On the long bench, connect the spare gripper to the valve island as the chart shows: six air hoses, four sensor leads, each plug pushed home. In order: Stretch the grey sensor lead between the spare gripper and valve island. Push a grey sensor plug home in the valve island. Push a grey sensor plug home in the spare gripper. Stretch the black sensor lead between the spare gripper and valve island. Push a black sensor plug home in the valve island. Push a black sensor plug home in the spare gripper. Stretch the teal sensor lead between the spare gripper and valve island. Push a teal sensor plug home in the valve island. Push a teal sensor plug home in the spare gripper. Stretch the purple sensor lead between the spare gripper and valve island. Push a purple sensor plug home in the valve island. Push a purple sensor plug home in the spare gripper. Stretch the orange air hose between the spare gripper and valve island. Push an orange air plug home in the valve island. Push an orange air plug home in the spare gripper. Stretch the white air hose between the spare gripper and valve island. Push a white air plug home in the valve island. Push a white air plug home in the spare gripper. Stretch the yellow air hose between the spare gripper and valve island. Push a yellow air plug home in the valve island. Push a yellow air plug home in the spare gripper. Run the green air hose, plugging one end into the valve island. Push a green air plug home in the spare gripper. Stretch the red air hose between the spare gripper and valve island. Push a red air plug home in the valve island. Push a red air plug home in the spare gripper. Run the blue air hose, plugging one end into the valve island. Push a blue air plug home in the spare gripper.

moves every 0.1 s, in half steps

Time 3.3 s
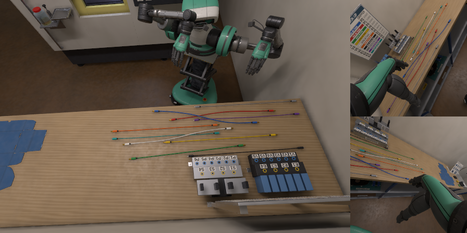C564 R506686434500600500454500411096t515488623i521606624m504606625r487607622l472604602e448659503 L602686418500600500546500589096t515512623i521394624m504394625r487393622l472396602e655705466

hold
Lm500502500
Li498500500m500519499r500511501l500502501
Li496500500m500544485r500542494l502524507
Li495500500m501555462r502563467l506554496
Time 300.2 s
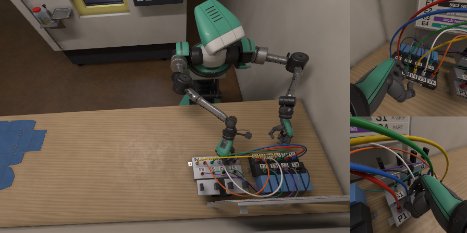C564 R565727291539583460429500430000t518537607i519553608m506545562r490543556l478541551e503687387 L623724316449577461439500579012t517472607i517434608m506457574r490459566l479461559e675697429

R498518501t501515491i503486491
R498512501t501517490i503484489
Rt502519488i504483487
Rt502521486i504481485
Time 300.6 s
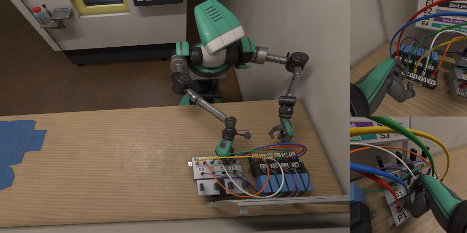C564 R565729291539583460429500430000t519538607i519553608m506545562r490543556l478541551e502688387 L623723316449576461439500579012t517472607i517434608m506457574r490459566l479461559e675697429

Rt502522485i504479484
hold
R496508502503500501500
R491510504507500506500
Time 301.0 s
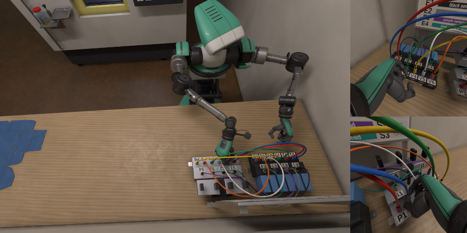C564 R564729291539583460429500430000t519538606i519553608m506545562r490543556l478541551e502688387 L623723316449576461439500580012t517472607i517434608m506457574r490459566l479461559e675697429

R489514505509500507500
R494520502
R500528500
R501532497
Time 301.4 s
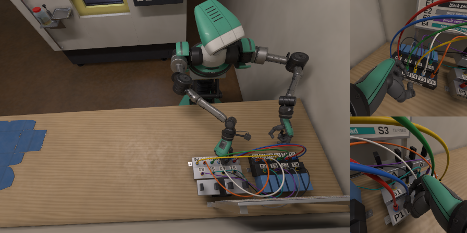C564 R563731292536585463429500430000t519538606i519553608m506545562r490543556l478541551e503688387 L623723316449576461439500579012t517472607i517434608m506457574r490459566l479461559e675697429

R500532496
R500536496
R502538495
hold
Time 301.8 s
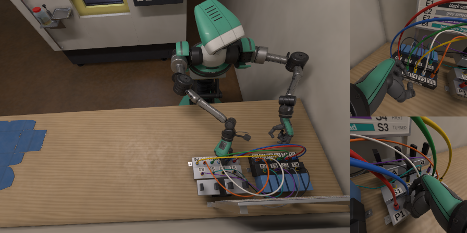C564 R564733291536585462429499430000t519538606i519553607m506545562r490543556l478541551e503689387 L623723316449576461439500579012t517472607i517434608m506457574r490459566l479461559e675697429

R500530496
hold
hold
R499516498 L499494503t500502500i500498500
R499506498i504480486 L498486512t500504500i500496500
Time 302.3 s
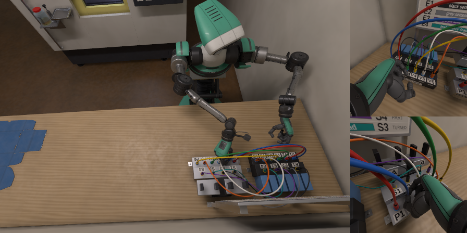C564 R564733291536585463429499430000t519538606i519553607m506545562r490543556l478541551e503689387 L623722317449576461439500579013t517473607i517433608m506457574r490459566l479461559e675697430

R499502498t501515491i503487491m500500503r500499502l501500501 L498482516
Rt500502498i500501498m500499506r500498505l501499503 L498482520
R497504499t499492502i499512500m500499511r500496507l501497506 L499482522
Rt498490501i498513500r500498507l501498507 L498480520
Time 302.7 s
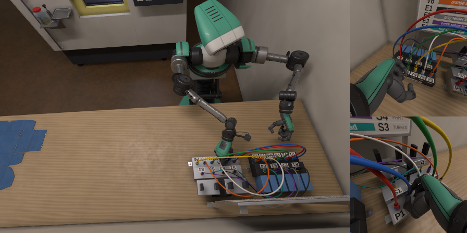C564 R564732292536586463429500430002t518534606i519559607m506543570r490540562l478539556e503689387 L623719321449576461439500579017t517476607i517430608m506457574r490459566l479461559e676697433

Rt498489502i498513501m500501507 L500482520
R495500498t500495500i499508501m500502505r500501503 L498482520
R490488502t500499500m499502505r500500502l500500501 L496482521
R482472510t500497500i499506500 L496482521
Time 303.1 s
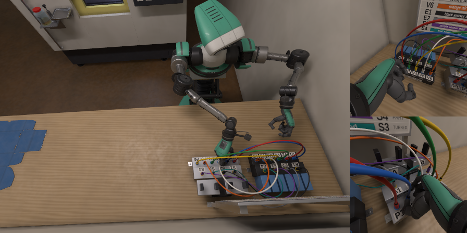C564 R564732292536586463429500430014t517527607i517569608m506543575r490540566l479539559e503688387 L623715326449576461439500579017t517476607i517430608m506457574r490459566l479461559e678697436

R477454523 L498482520
R479442542 L497480523
R485440563 L498480525
R495444580i499500500m500500499 L498482525
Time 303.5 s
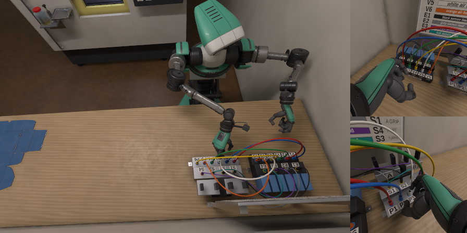C564 R560721302536585463428500430020t517524607i516574608m506544577r490540566l479539559e495681389 L622711330449577461439500579017t517476607i517430608m506457574r490459566l479461559e679697438

R503450590i500497500m501500498 L499482522
R505452594i501496500m501499497 L500480520
R506452595 L500482522
R504450596i500498500 L499482522
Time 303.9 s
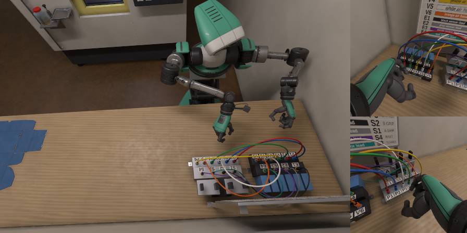C564 R561712321536585463428500430018t517524607i517570608m507544574r490540566l479539559e486673394 L622707334449577461439500579017t517476607i517430608m506457574r490459566l479461559e679697441

R506450595e478458529 L497482523
R506454591 L498482520
R504470559 L499488513
R502488525
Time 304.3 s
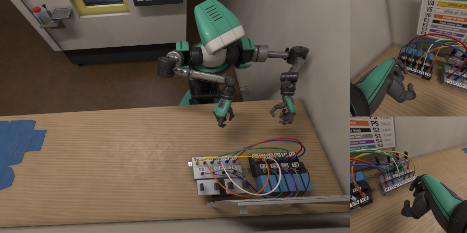C564 R562704336536586463428500430017t517524607i517570608m507543574r490540566l479539559e482666399 L622704338449577461439500579017t517476607i517430608m506457574r490459566l479461559e680697443

L499500498
R499500498
hold
hold
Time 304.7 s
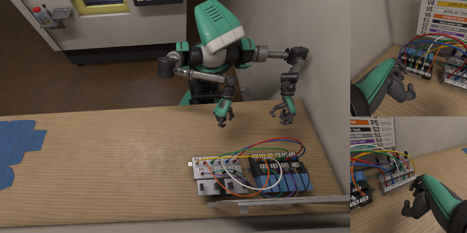C564 R562704335536586463429500430017t517524607i517570608m507543574r490540566l479539559e482666399 L622704338449577461439500579017t517476607i517430608m506457574r490459566l479461559e680697443

R501498502 L499498503
R501498502
hold
hold
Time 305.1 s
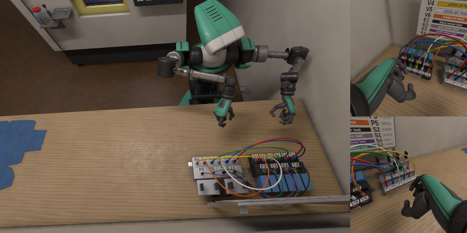C564 R562704336536586464429500430017t517524607i517570608m507543574r490540566l479539559e482666399 L622704338449577461439500579017t517476607i517430608m506457574r490459566l479461559e680697443

hold
hold
hold
hold
hold
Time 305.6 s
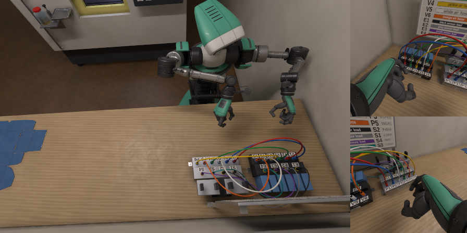C564 R562704336536586463429500430017t517524607i517570608m507543574r490540566l479539559e482666399 L622704338449577461439500579017t517476607i517430608m506457574r490459566l479461559e680697443

hold
hold
hold
hold
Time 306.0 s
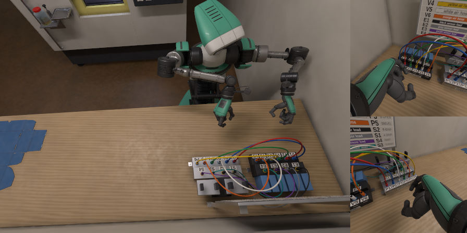C564 R562704336536586463429500430017t517524607i517570608m507543574r490540566l479539559e482666399 L622704338449577461439500579017t517476607i517430608m506457574r490459566l479461559e680697443

hold
hold
hold
hold
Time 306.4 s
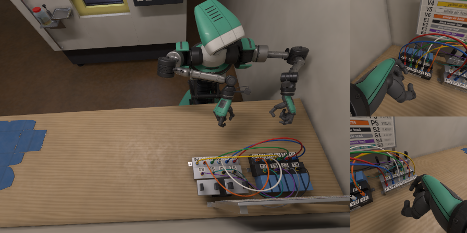C564 R562704336536586463429500430017t517524607i517570608m507543574r490540566l479539559e482666399 L622704338449577461439500579017t517476607i517430608m506457574r490459566l479461559e680697443

hold
hold
hold
hold
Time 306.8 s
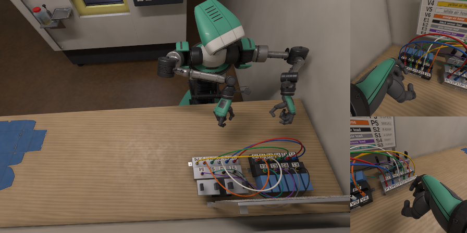C564 R562704336536586463429500430017t517524607i517570608m507543574r490540566l479539559e482666399 L622704338449577461439500579017t517476607i517430608m506457574r490459566l479461559e680697443

done
